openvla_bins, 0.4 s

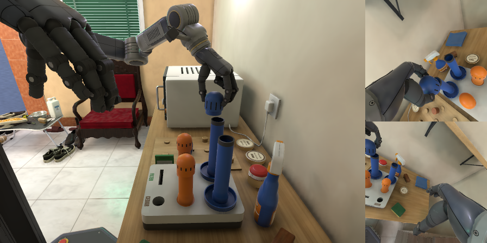R -145 -37 257, 0 90 43, 97 11 -23, 96, tips 15 -12 123, 21 106 124, 4 106 125, -13 107 122, -28 104 102. L 91 -64 557, 0 90 43, -86 -22 46, 45, tips 16 -17 124, 23 -77 126, 5 -76 125, -10 -43 55, -22 -42 51. Base. Camera 488, 0 -90 -43

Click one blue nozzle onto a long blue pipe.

128 128 128 128 128 128 255 128 128 128 128 128 128 128 128 128 128 128 128 128 128 128 135 140 118 128 130 128 79 127 128 128 129 128 128 128 128 128 128 128 128 128 128 128 128 128 128
